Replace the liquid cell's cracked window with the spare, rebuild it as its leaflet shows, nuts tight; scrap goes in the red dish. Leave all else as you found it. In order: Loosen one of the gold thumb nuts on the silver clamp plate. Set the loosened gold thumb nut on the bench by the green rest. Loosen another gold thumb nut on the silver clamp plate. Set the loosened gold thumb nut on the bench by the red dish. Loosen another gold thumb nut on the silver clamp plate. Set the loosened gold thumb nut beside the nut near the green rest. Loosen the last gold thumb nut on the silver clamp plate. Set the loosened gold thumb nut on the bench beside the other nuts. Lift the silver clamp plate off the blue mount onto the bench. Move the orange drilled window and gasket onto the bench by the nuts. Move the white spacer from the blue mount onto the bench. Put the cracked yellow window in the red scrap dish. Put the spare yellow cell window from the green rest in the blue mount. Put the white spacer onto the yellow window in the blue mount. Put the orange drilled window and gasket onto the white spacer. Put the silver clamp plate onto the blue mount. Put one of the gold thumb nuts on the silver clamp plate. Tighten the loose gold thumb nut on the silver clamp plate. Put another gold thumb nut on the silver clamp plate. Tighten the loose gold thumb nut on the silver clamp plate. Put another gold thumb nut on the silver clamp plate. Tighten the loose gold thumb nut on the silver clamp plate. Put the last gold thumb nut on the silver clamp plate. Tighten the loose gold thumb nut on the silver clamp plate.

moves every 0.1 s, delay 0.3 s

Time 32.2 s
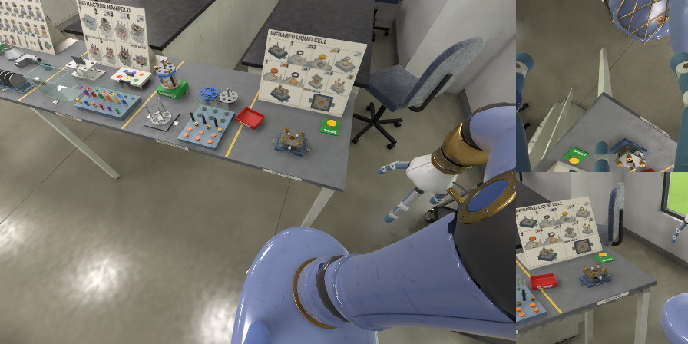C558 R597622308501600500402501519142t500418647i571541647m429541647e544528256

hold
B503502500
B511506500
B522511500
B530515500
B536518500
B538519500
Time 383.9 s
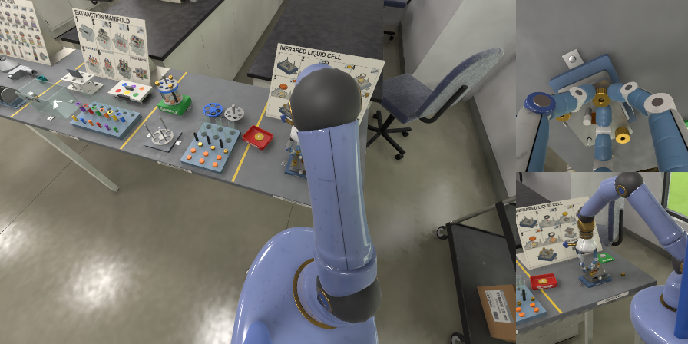C558 R542658373499600500596501529017t500483647i514508647m488510647e525549309

Ri502501500m497501500
hold
R500498499m498500501
R500495499
R500490500
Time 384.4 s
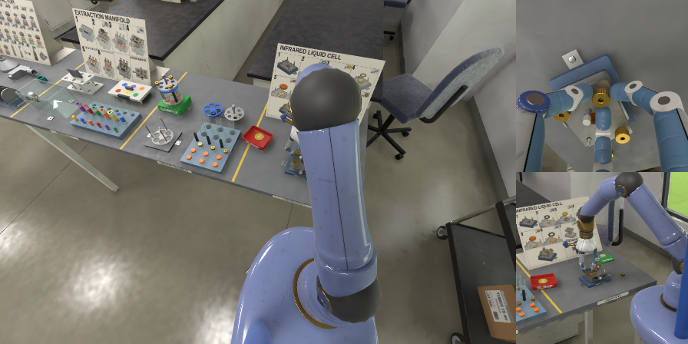C558 R542658374499600500596501529023t500480646i517510646m485511646e525549309

R500485501
R500487500
hold
hold
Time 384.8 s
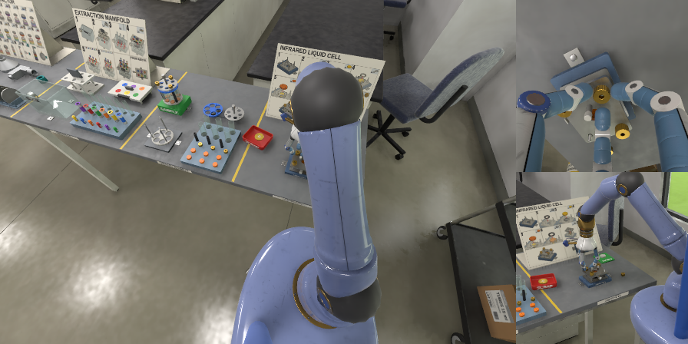C558 R542656373499600500596500529024t500480646i517510646m483511647e526548308

hold
hold
R512497491500481500500t500498500i502501500m499500500
R524495481500460500500
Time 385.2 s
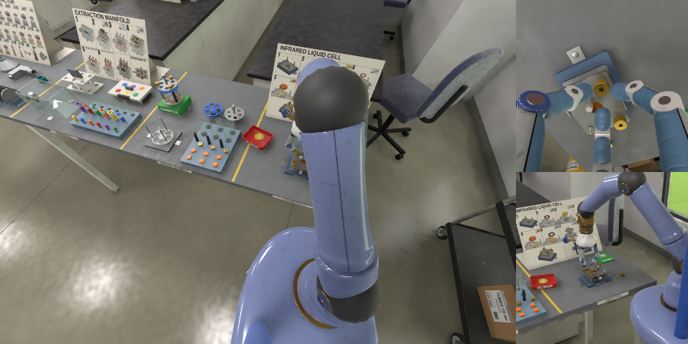C558 R542653373499600500596500529024t500480646i517510646m483511647e526547306

R530496476500450500500e523485486
R531498475500446500500m499500500e523487486
R531499475500444500500
R533499475500444500500
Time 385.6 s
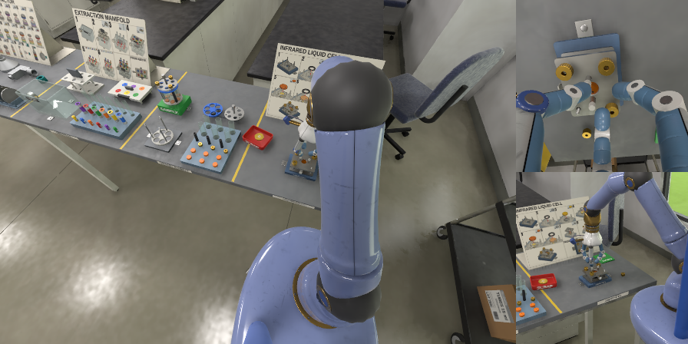C558 R549652368500600500577500563027t500478646i518510646m482511647e531544304

R533500475500444500500
R532501475500444500500
R531506475500445500500
R528513477500450500500
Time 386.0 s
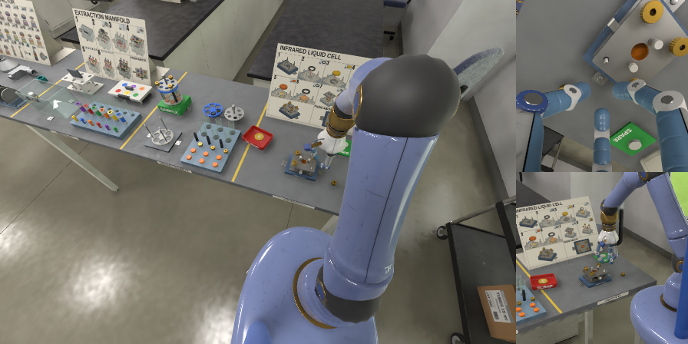C558 R563651357500600501503499600028t500478646i519511646m481511647e542539297

R518520486499469499500
R506523495499489499500
R500516499
R500505500
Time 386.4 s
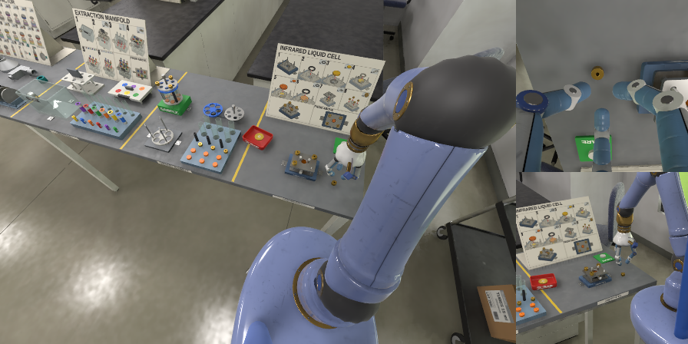C558 R576656347500600501433499574028t500478646i519511646m481511647e552537293

hold
hold
R499510500
R498520500
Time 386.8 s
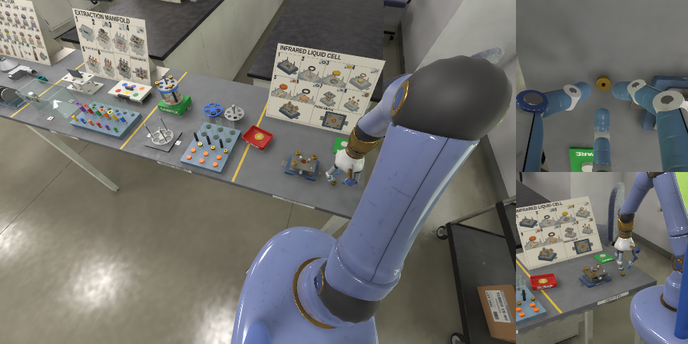C558 R577661346500600500430500571028t500478646i519511646m481511647e554539297

R499520501
R500514500501500500500
R500508499
R500505500
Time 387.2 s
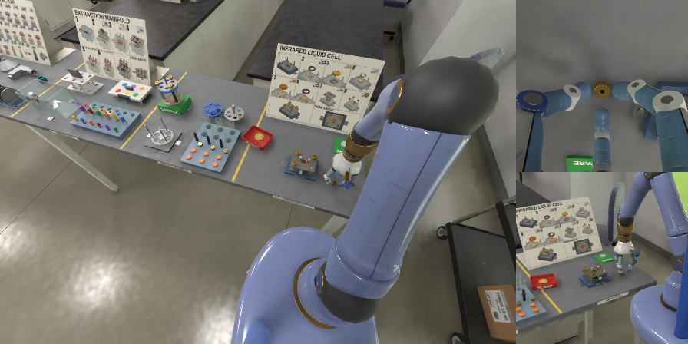C558 R576667346500600499430501571028t500478646i519511646m481511647e554541299

hold
hold
R500500499
hold
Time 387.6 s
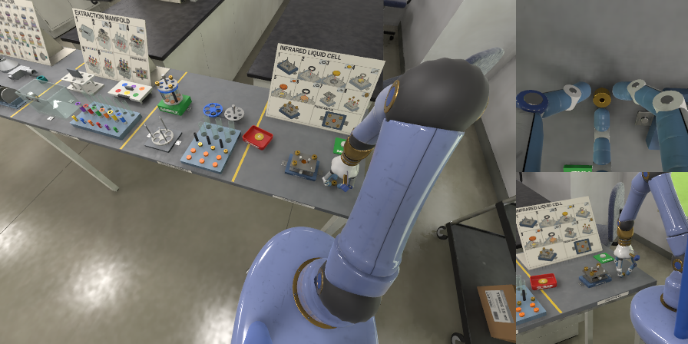C558 R576670346500600500430500571028t500478646i519511646m481511647e555542302

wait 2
Rt500504501i497498501m505497500
hold
Rt500505500i496498500
Rt500506500i495497500m505497500
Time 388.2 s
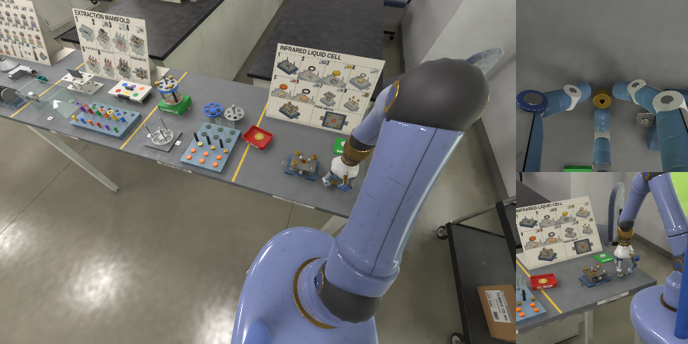C558 R576671346500600500430500571028t500478646i519511646m481511647e555543302

Rt500506500i495497500m505497500
Rt500505500i495497500m505497500
Rt500503498i496498497m504498497
Rt500507496i490495494m510495494
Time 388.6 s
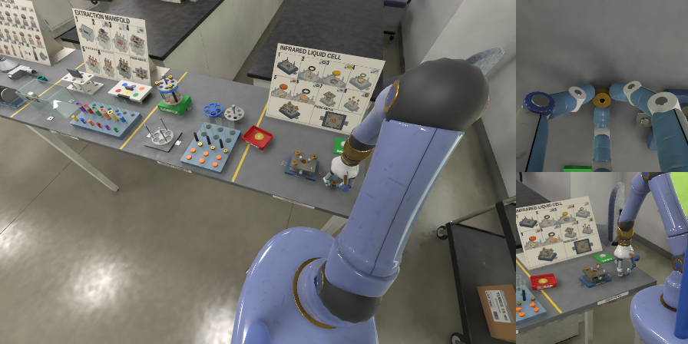C558 R576671346500600500430500571017t500483647i515508647m486508647e555543302

Rt500511494i486492491m514492491
Rt500511494
hold
hold
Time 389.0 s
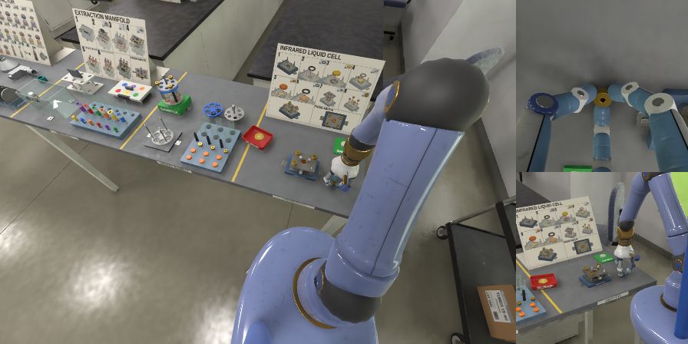C558 R576670346500600500430500571014t500485647i514508647m488507647e555543302

R500491500
R500481500
R500466500
R499456501500497500500e489484473
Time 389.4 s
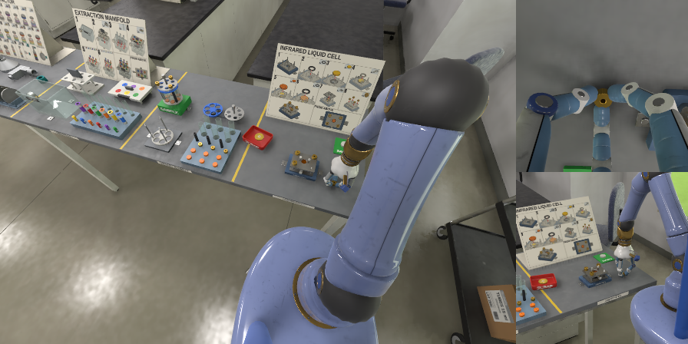C558 R576671346500600500430500571013t500486646i513508646m488506646e555543302

R492461504500480501500
R485474507499462501500
R483488509499453500500
R481496509500450500500
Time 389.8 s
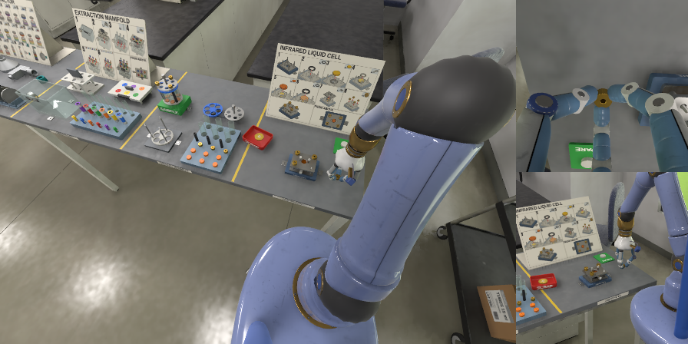C558 R576657346500600501428500570013t500486646i513508646m488506646e552537293

R481499508500448500500
R481500509501448501500i486491492m514494492
R481500509501449501500
R481500509501449501500
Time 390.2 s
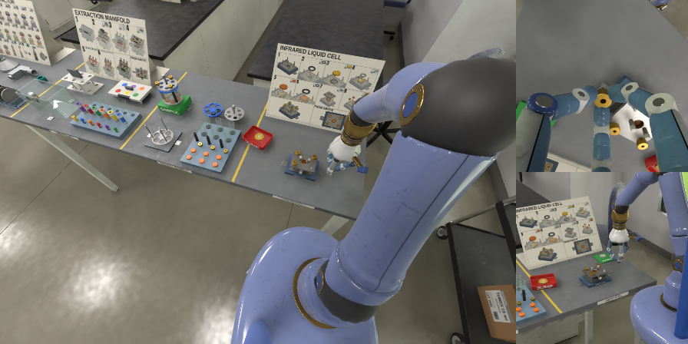C558 R569650349500600500401500510013t500486646i513508646m488506646e552535290

R481500508500448500500
R482502508500451500500
R486509506501465501500
R492515503501480501500e500505511
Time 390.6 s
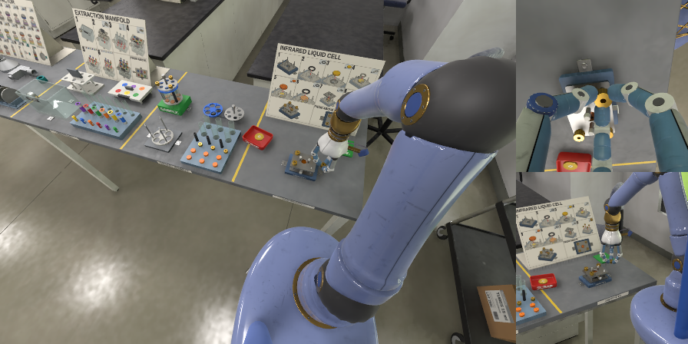C558 R560650354500600500423500436013t500486646i514507647m489507646e553536291

R497511501500491500500e498504507
hold
hold
hold
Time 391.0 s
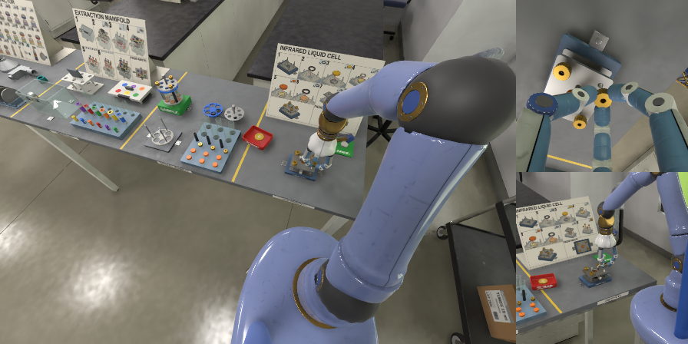C558 R554654356500600500468500405013t500486646i514507647m489507646e554538295

R500500500
R500501501
R499503501501500500500
R499504501
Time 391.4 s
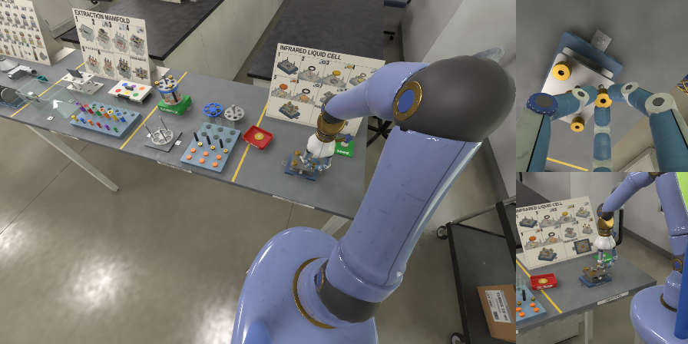C558 R554655356500600500470500405013t500486646i514507647m489507646e554538296

R500504500
R500504500
R500504500
R500504500
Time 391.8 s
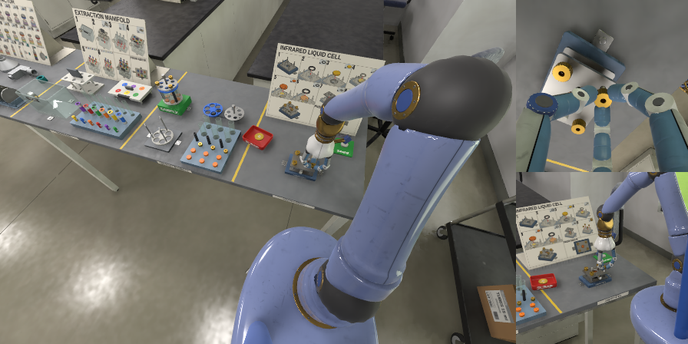C558 R554656357500600501470500405013t500486646i514507647m489507646e554539296

R500503500
R500502500
Rt500507496i487494493m511495494
Rt500506497i489494494m510495495
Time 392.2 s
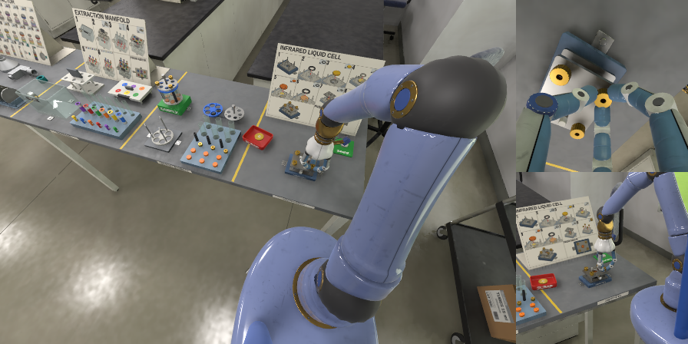C558 R554658357500600500470500405013t500486646i514507647m489507646e554539298

Rm509496495
R500500500500503500500
R501500500499517500500
R501500501499532500500
R501500501500539500500
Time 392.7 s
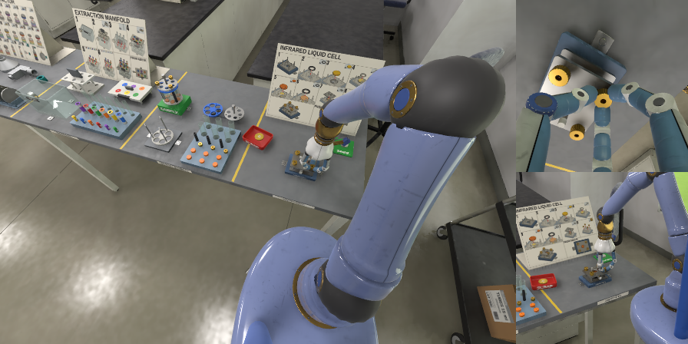C558 R554658357500600500469500405013t500486646i514508646m488507646e554540298

R501500500500541500500t500507497i487493493m512494494
R501500500500541500500t500508496i486492492m513493493
R501500501499538499500t500509496i485492492m513492493
R501500500499523500500i485492491
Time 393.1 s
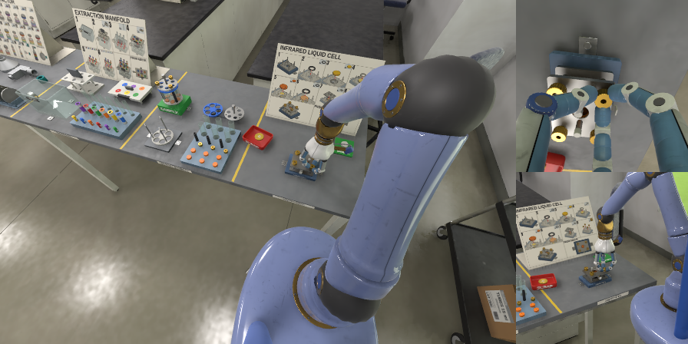C558 R554658357500600500428500430013t500486646i514508646m488508646e552540298

R501500500500508500500i485492492
hold
hold
R501500500500499500500t500506497i489494494m510494494
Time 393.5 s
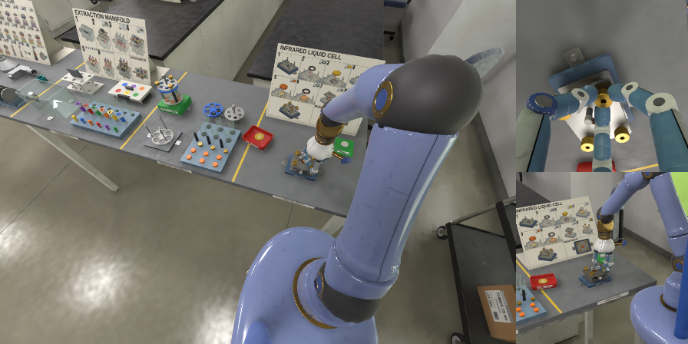C558 R554658357499600500405499468013t500486646i514508646m488507646e549540299

Rt500502499i496498498m504498498
Rt500499500i501500500m499500500
Rt500499500i501500500m499501500
Rt500498500i501500500m499501500
Rt500497500i502501500m498501500
Rt500496500i503501500m497501500
hold
Ri501500500m497501500
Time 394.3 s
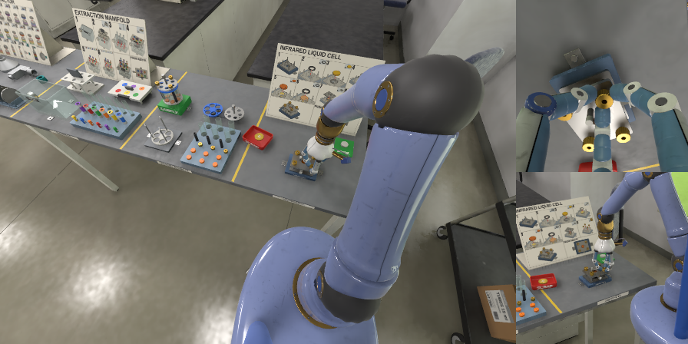C558 R554658357500600500405500468017t500485646i515509647m486509647e549540299

Rt500499501
Rt500499501
R500498500
R500494500t500499500
R499489499
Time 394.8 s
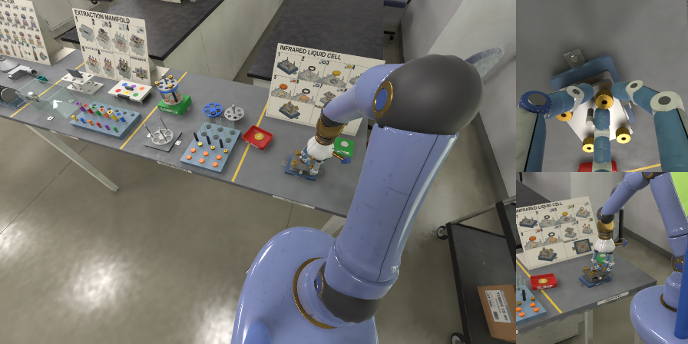C558 R554658357500600500405500468024t500481646i518510647m483510647e549540299

R499486498
R500490498
hold
hold
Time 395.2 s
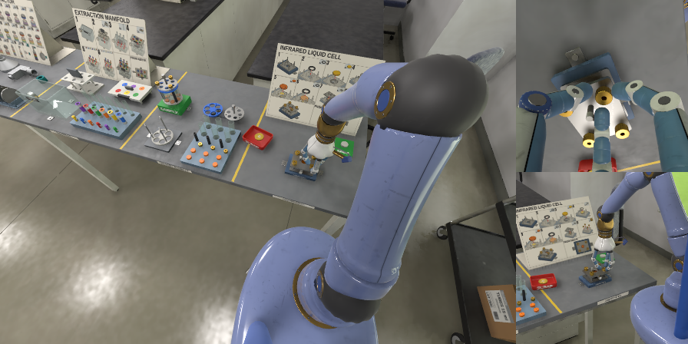C558 R554656357500600500405500468025t500480647i518510647m482510647e549539297

hold
R500500500500487500500t500503500i497498500m503498500
R500500500500474500500t500505500i495497500m505497500
R500500500500470500500t500505500
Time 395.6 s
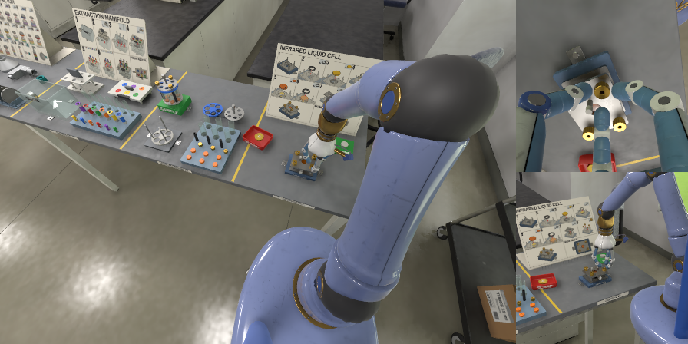C558 R554653356500600500405500468025t500480647i518510647m482510647e549538295

R500500500500469500500t500505500i495497500m505497500
R500500500500469500500t500505500i495497500m505497500e502500500
R500500500501470501500t500509496i488493494m512493494
R499500500501470501500t500502500i498499500m502499500
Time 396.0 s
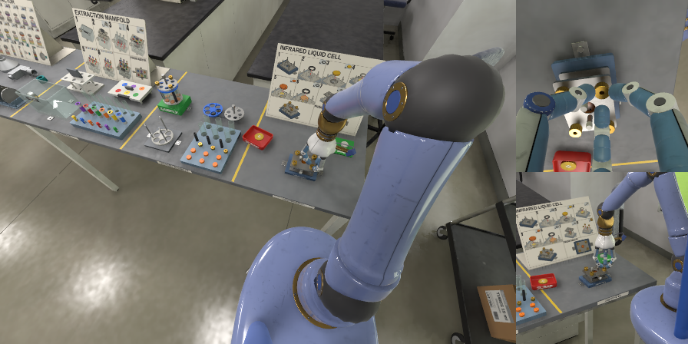C558 R554653356500600500420500440017t500484647i514508647m486508647e550538295

R500500500500472500500
R500501500500483500500t500499502
hold
R500500499500499500500
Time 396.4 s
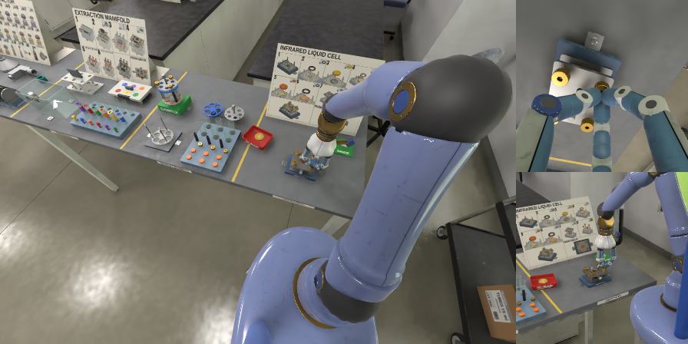C558 R554653356500600500456500410000t500491645i507504645m493504645e552538295

hold
R500500500
R500505500
R500509500500505500500
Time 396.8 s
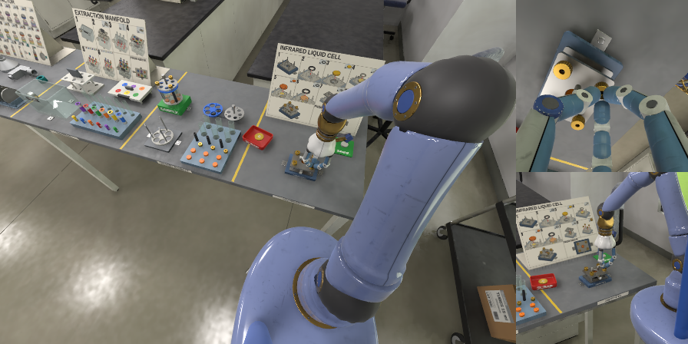C558 R554654356500600500471500404005t500490647i509505647m491505647e553538295

R500506500500525500500
R500504500500546500500t500499500m500499500
R500504500499557499500
R500504500499559499500
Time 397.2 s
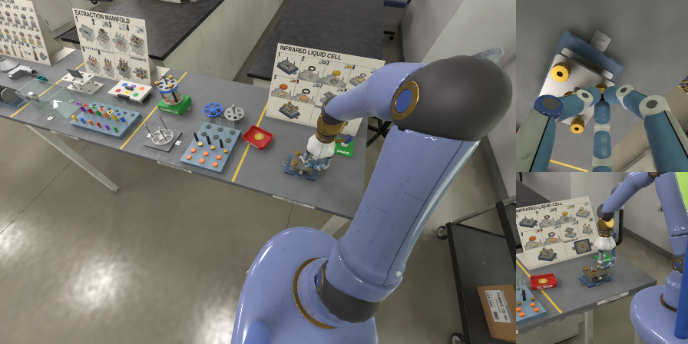C558 R554655356500600500468500405005t500490647i509505647m491506647e553539296

R501504500499559500500t500499500i499500499
R501504500499558500500m500498500
R501504500499559499500e485502504
R501504499499559499500t500498501m499498500e484502504
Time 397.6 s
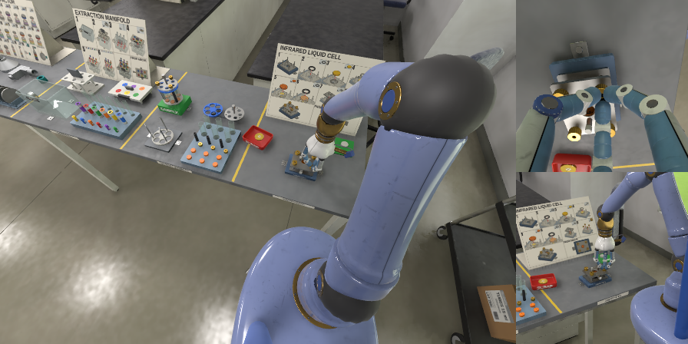C558 R554655357500600500410500455005t500490646i510505647m491506647e549538297

R501504499499558499500m499497500e486502504
R501504499499558500500i499501500e487502504
R501504499499559500500
R501504499499559499500
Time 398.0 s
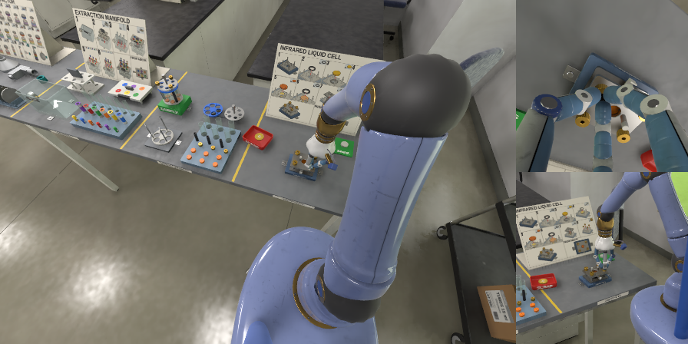C558 R554655357500600500409500541005t500490646i510505646m491506646e544539297

R501504499499559499500i499500500
R501504499500558500500m499496501
R501503499500558500500t500498502i498501501
R501503499499559500500m498496501
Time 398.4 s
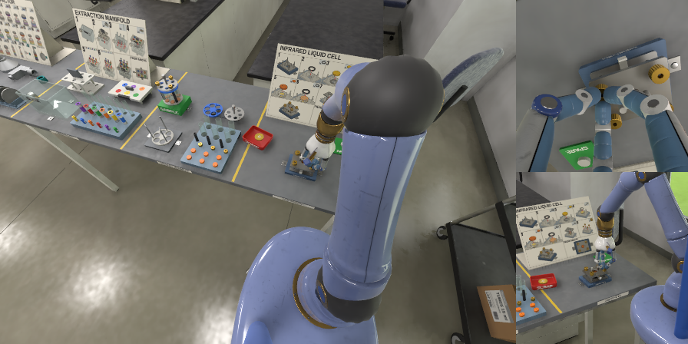C558 R554656357500600500474500597005t500490646i510505646m491506646e538539298

R500504499499558500500
R501504499499558499500t500498501e480507505
R500504499499558499500e478509505
R500504500500559499500e480509505
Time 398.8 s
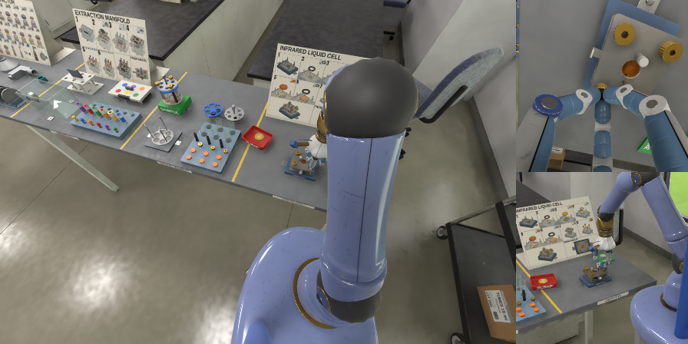C558 R554656357500600500559500581005t500489647i509505647m492506647e532540299

R500504500500559500500e480509505
R500504500500558500500
R500504500500558499500i500501500m499500500
R500504501500559499500
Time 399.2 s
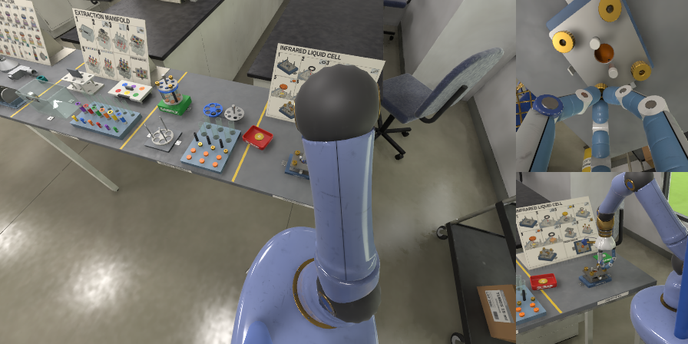C558 R554656357500600500600500506005t500489647i508505647m490503647e524543300

R501504501500559500500m500501499
R501503501500554500500i501501500
R501499501500534499500t500498501m501501500
R501495501500508499500i502500500
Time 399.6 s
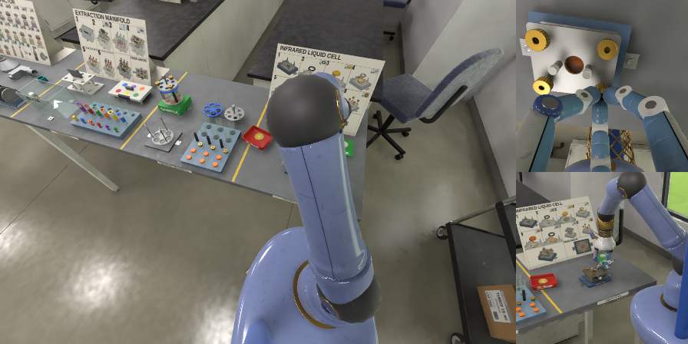C558 R554656356500600500568500426005t500490647i508506647m489503647e516547302

R501494500500478500500m502500500
R500497500500454500500t500501499i501499500e514490496
R500500500500444500500i500499500
R499500500500443500500
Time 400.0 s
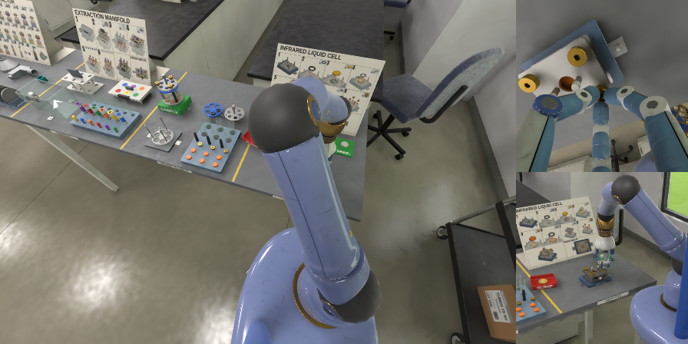C558 R554655356500600500524500403007t500488647i509506647m489505647e511550302

R500499500500442500500
R500500500500442500500
R500500500500443501500
R500499500500443501500
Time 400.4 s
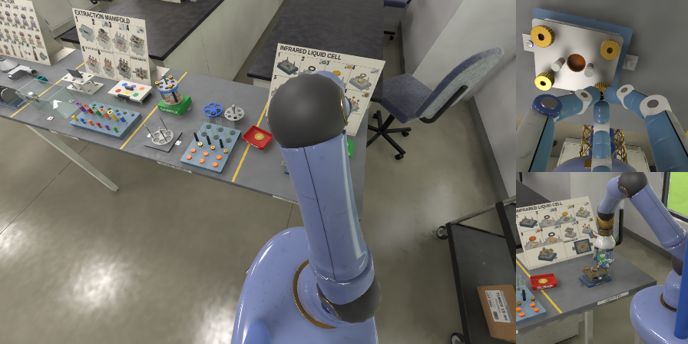C558 R554654356500600500586500448006t500489647i509505647m491505647e519545300

R500499500500442500500
R500500500500442500500e513497498
R500500500500442501500
R500500500500443501500
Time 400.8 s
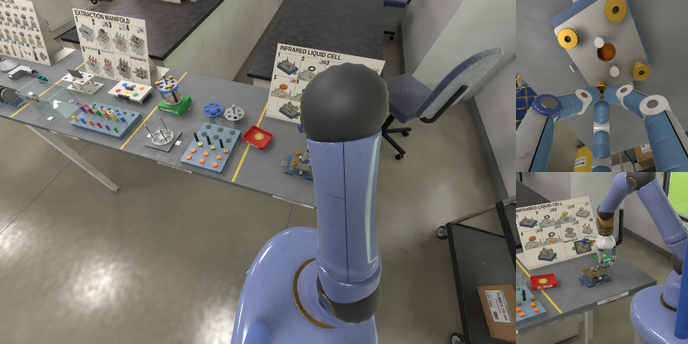C558 R554654356500600500594500534005t500489647i509505647m491505647e528541298

R500500499500443500500
R500500499500443500500
R500500500500443500500
R500500500500442501500
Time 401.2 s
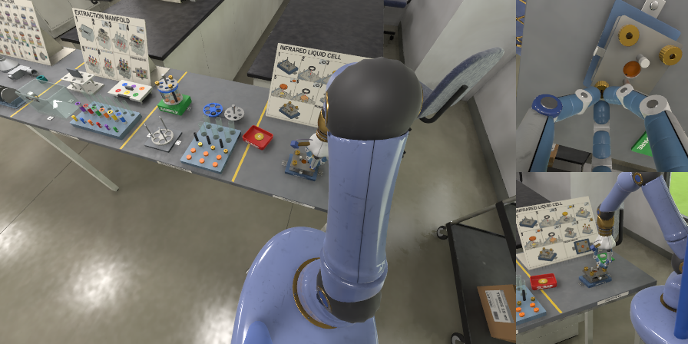C558 R554654356500600500533500594005t500489647i509505647m491505647e534539297

R500500500500442501500e509499500
R500500500500442500500
R499500500500443500500
R500500500500443501500
